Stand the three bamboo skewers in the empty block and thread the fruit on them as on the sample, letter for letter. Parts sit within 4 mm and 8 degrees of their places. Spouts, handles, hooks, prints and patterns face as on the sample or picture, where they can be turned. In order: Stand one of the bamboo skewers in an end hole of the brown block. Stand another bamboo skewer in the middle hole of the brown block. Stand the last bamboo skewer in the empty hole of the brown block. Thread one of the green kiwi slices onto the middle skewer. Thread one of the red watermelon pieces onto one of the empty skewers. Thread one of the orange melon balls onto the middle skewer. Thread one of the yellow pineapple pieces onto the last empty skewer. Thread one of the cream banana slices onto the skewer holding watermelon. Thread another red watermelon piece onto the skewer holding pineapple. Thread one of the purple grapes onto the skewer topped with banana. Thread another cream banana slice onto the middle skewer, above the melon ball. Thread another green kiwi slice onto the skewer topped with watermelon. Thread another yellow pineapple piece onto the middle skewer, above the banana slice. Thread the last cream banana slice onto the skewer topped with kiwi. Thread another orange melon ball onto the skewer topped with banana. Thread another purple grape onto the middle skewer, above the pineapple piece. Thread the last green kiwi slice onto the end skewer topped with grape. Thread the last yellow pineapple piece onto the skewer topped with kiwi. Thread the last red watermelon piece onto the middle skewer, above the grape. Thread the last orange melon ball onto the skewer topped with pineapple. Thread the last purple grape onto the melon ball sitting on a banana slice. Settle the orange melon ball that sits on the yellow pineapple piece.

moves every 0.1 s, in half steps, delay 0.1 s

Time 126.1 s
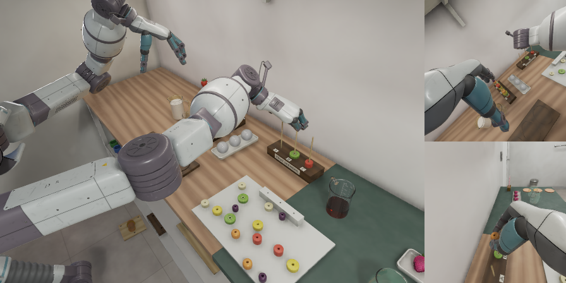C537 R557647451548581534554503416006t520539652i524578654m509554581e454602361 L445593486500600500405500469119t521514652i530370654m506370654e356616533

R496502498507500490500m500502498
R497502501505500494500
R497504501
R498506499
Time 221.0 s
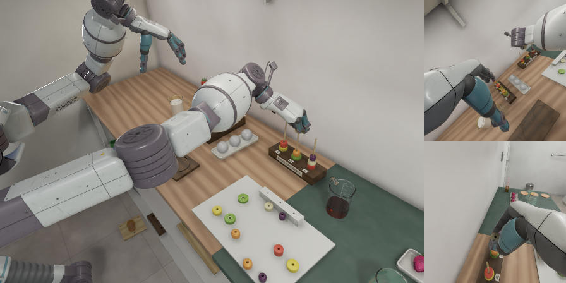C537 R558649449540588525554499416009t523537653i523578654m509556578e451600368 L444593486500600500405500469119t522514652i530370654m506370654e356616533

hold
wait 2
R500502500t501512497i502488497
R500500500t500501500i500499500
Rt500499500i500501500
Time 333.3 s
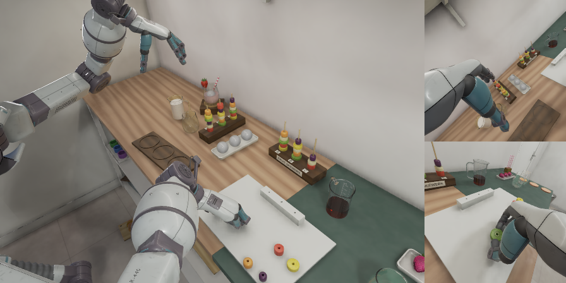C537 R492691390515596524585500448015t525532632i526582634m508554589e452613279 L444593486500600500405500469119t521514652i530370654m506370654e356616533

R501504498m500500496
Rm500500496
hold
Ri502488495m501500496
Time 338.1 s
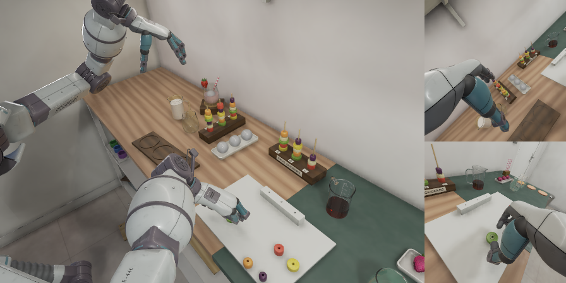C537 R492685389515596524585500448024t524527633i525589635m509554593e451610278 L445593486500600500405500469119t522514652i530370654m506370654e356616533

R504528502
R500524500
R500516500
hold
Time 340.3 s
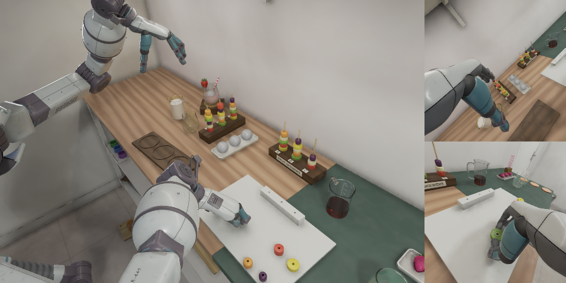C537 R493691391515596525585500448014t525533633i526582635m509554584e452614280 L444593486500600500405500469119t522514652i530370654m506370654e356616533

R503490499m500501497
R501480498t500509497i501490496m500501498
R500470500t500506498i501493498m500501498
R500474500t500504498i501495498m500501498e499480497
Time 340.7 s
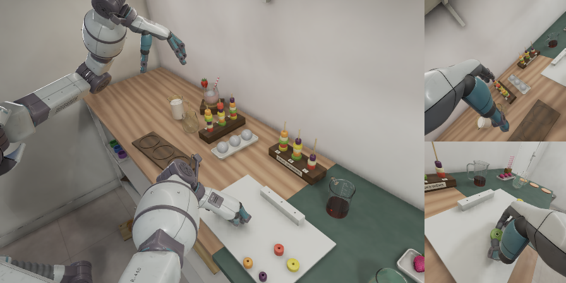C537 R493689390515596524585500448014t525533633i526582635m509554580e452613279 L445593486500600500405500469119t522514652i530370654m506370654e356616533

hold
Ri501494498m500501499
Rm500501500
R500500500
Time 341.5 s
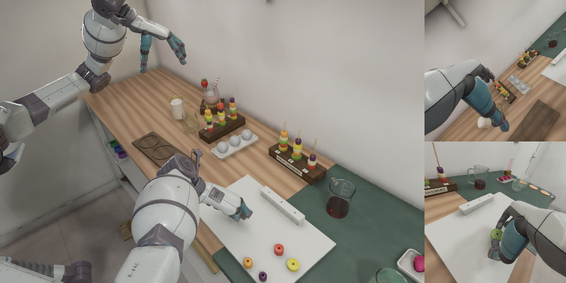C537 R495685391515596524585500448015t524533633i526583635m509556578e452610280 L445592486500600500405500469119t522514652i530370654m506370654e356616533

R584458546
R589454549t500505498i501492497
R589452549500498500500t500507498i501491497e516476560
R589450549t501508497i502490496e514474559
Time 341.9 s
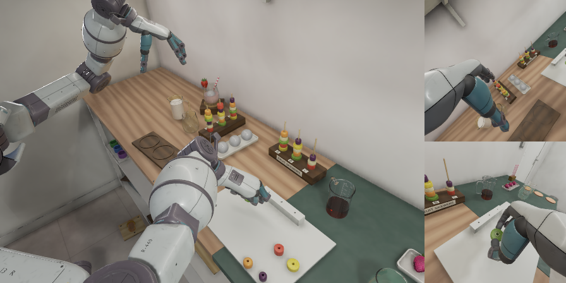C537 R511677400514596524586500449015t524533633i526583635m509556578e455607290 L445593486500600500405500469119t521514652i530370654m506370654e356616533

R592448548501498498500t501509497i502489496e513480561
R589454549t501511496i502488496e512484567
R591450550
R591450550502498496500
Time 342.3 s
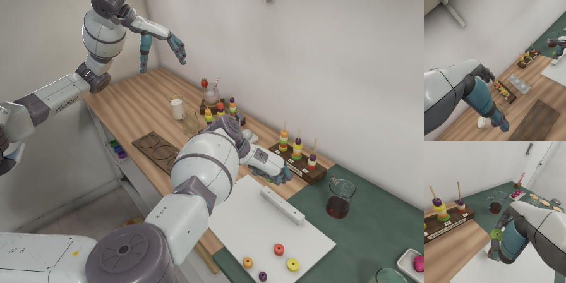C537 R530667410513596524586501450015t524533633i526582635m509556578e458603303 L445593486500600500405500469119t522514652i530370654m506370654e356616533

R589456549i502488495
R592454548
R591452550
R588454548499498497500
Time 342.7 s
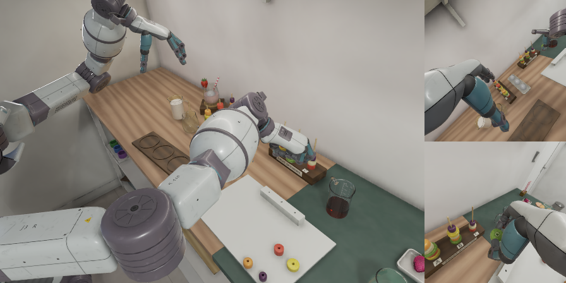C537 R548658420513596525587501451015t524533633i526582635m509556578e460600320 L445593486500600500405500469119t522514652i530370654m506370654e356616533

R575460542
R557472530
R534484518
R514494507
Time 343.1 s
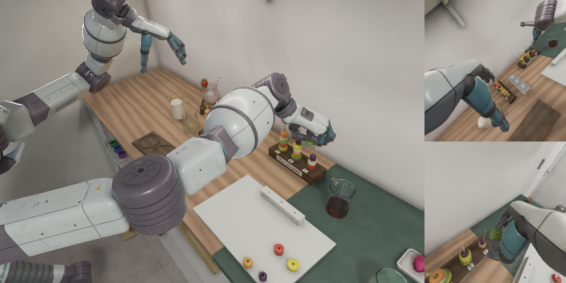C537 R564650429512596524588501452015t524533633i526582635m509556578e459599339 L445593486500600500405500469119t521514652i530370654m506370654e356616533

Rt501510496i502490496
R501500498501500498500t500506498i501493498
Rt500504498i500495498
R505502507502500501500
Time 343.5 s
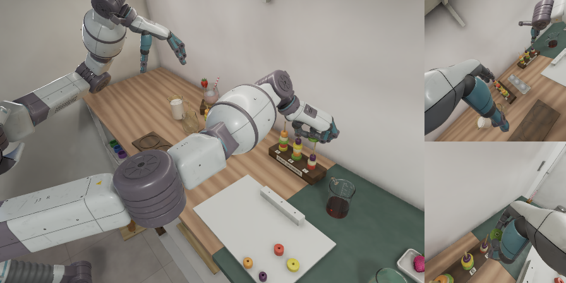C537 R565649430514596525587500452015t524533633i526582635m509556578e458599341 L445593486500600500405500469119t522514652i530370654m506370654e356616533

R515506519504500505500i501494498
R520510526506500505500
R517510523
R509510514t500505498i501493497
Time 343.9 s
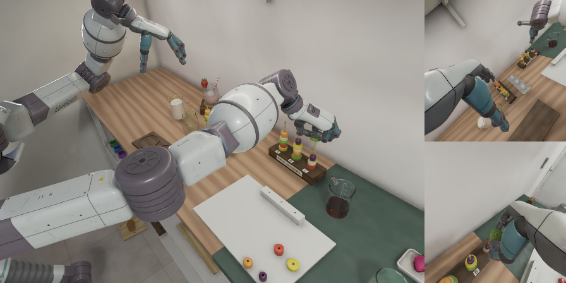C537 R568650433511596527588504452015t524533633i526582636m509556578e457600347 L445593486500600500405500469119t522514652i530370654m506370654e356616533

R504510505t500504499i501494498
R501510498
R501512498
R500512500
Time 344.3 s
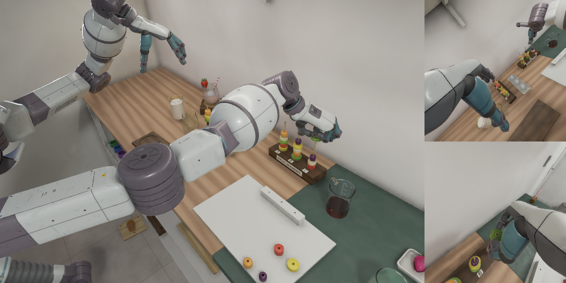C537 R569652435511595528587504452015t524533633i526582635m509556578e457601351 L445593486500600500405500469119t521514652i530370654m506370654e356616533

R500514500t501505498
R500512500t501506497i501493497
Rt501508497i502491497
Rt500509497i501490496
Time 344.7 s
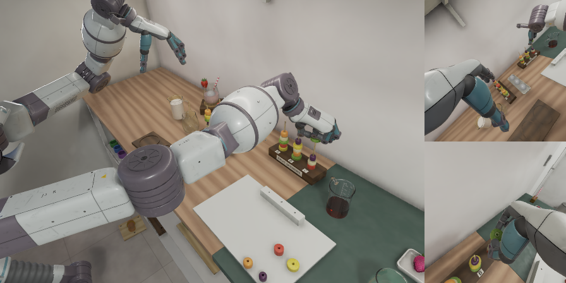C537 R569653435511595528587504452015t525533633i526582635m509556578e457602350 L444593486500600500405500469119t521514652i530370654m506370654e356616533

Rt500510497i501489496
Rt501511496i502488495
R501508498t501511496
R501510498
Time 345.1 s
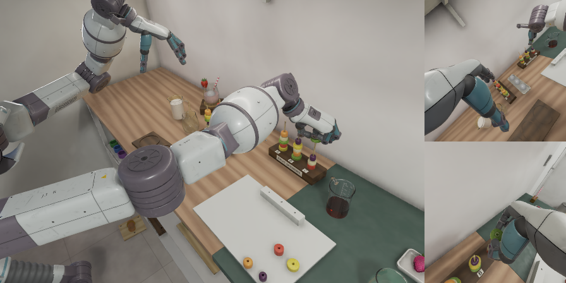C537 R569653435511595528587504452015t525533633i526582635m509556578e457602350 L444593486500600500405500469119t522514652i530370654m506370654e356616533

R501510498
R500512500
hold
hold
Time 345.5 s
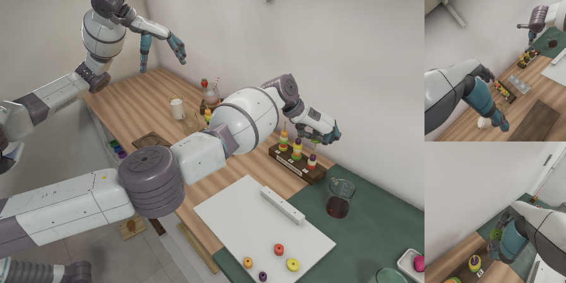C537 R569654435511595528587504452015t525534633i526581635m509556578e457603350 L444593486500600500405500469119t521514652i530370654m506370654e356616533

hold
R501512498
R500522500
R498536499
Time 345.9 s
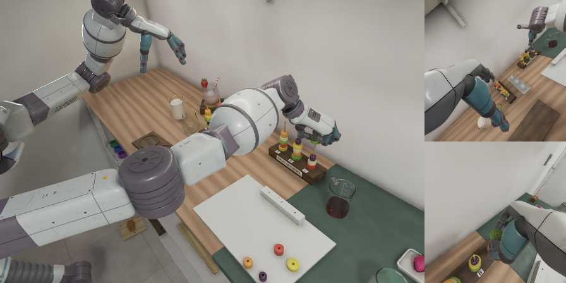C537 R569656434511595528587504452015t525534633i526581635m509556578e457603350 L444592486500600500405500469119t521514652i530370654m506370654e356616533

R498550499
R498564499
R496574500
R496566500
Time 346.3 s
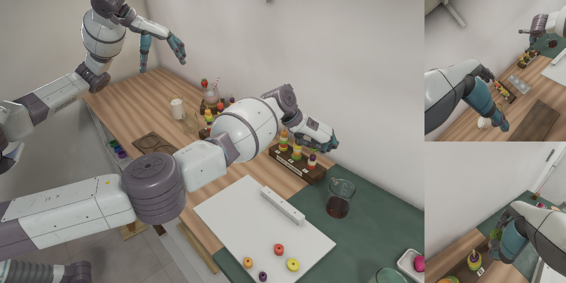C537 R568664434511595528587504452015t525534633i526581634m509556578e457607349 L444592486500600500405500469119t522514652i530370654m506370654e356616533

R498548499
R500526500
hold
R500514500
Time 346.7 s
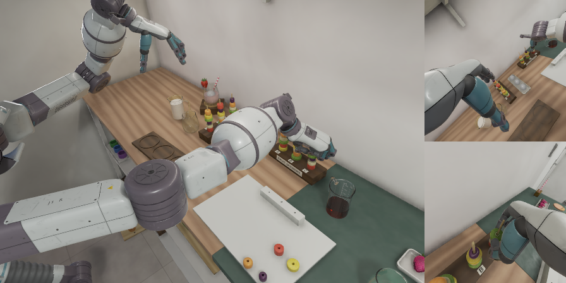C537 R568670434511595528587504452015t525534633i526581634m509556578e457611348 L444592486500600500405500469119t521514652i530370654m506370654e356616533

hold
R502514501499500502500t500508497i501491497
R500508500t500503499i500497499
R500502500t500499500i500500501
R501500498i501500500
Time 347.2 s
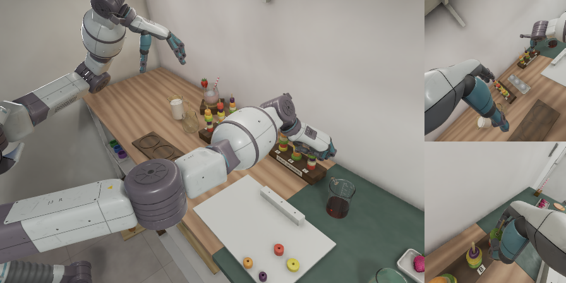C537 R568670434511595528587504452015t525534633i526582634m509556578e457611349 L444592486500600500405500469119t521514652i530370654m506370654e356616533

R500498500t500498500i500500499
R500496500i500500499
Rt500497500i499503499
Rt500493500i499507500m500499504
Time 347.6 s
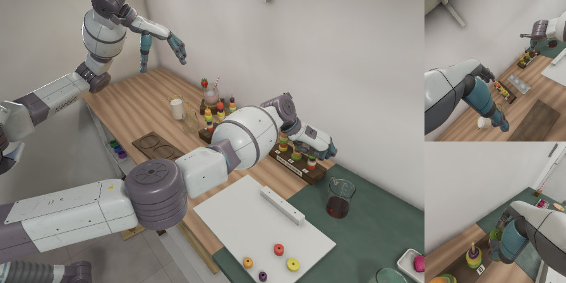C537 R568670434511596528587504452018t525532633i526583634m509556578e457610348 L445593486500600500405500469119t522514652i530370654m506370654e356616533

R500498500t499494500m500498508
R500486500t499497500i499504501m500498509
R500468500m500499509
R500444500m500500507
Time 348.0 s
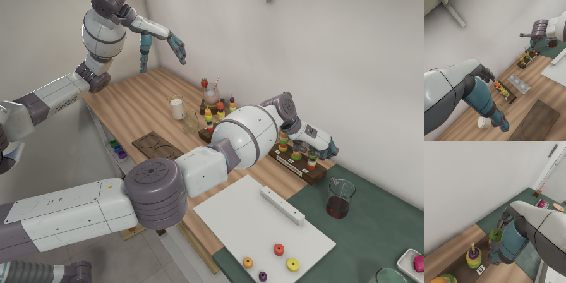C537 R568669434511596528587504452026t525525633i525590634m509554585e457609348 L445593486500600500405500469119t521514652i530370654m506370654e356616533

R500430500
R500434500
R499456502
R500480500
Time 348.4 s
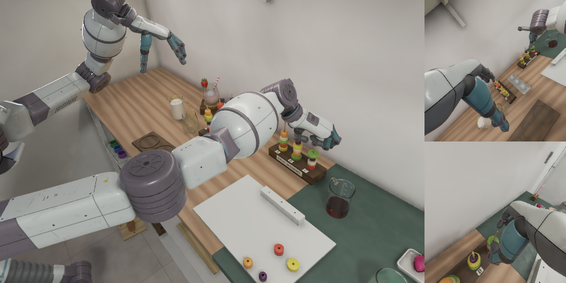C537 R568656434511595528587504452026t524526633i525590635m509554592e457603348 L444592486500600500405500469119t521514652i530370654m506370654e356616533

hold
hold
R500500500
hold
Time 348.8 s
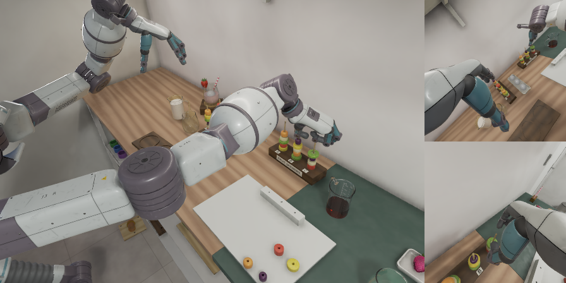C537 R568654434511596527587504452026t524526633i525590635m509554592e457602349 L445593486500600500405500469119t521514652i530370654m506370654e356616533

Rt501498505i499504506
Rt500488515i497516516
Rt500475520i497530518
Rt500467514i499529511
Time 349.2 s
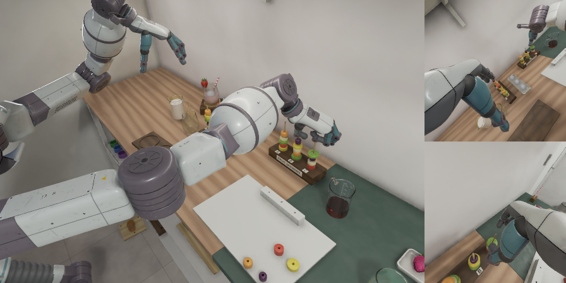C537 R568654434511596528587504452038t525519643i522601647m509554592e457602349 L445593486500600500405500469119t521514652i530370654m506370654e356616533

Rt499473505i500522502
Rt497485500
hold
Rt498497499
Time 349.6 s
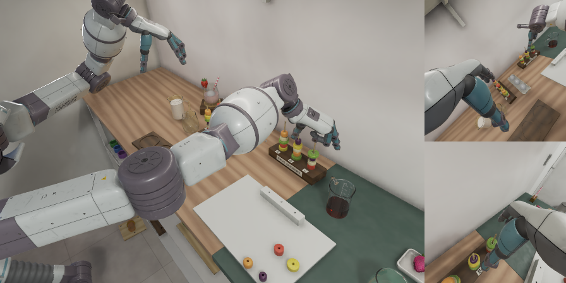C537 R568654434511596528587504452083t522488652i522629653m509554592e457602349 L445593486500600500405500469119t521514652i530370654m506370654e356616533

R499500497t500504501i500498501
R494498486t500508501i500495502
R485496468501500498500t500511501i500492502
R476492447t500512500i500490501
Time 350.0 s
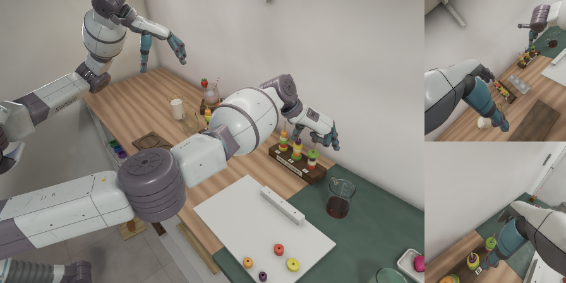C537 R567653433511596527587504452077t522493653i522626654m509554592e458602347 L445593486500600500405500469119t522514652i530370654m506370654e356616533

R471490431504500497500t500511500i500491500
R467488422t500511500i500493499
R464490418503500499500t499510500i499493499
R462490417503500499500t499511500i499491500
